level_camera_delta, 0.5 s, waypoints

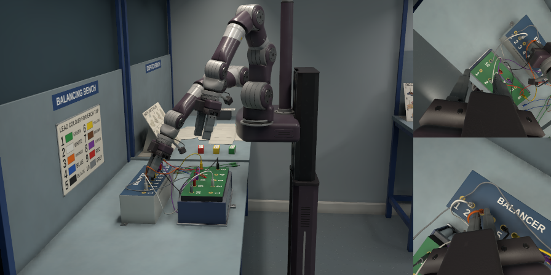R -227 532 1599, -43 85 -30, -61 -3 79, 10. L -22 357 1484, -23 97 -11, -48 -1 88, 50. Base. Camera 696, 0 24 97, 100 2 0

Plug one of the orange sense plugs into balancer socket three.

R505509502497500500490 L501500500 B500500500
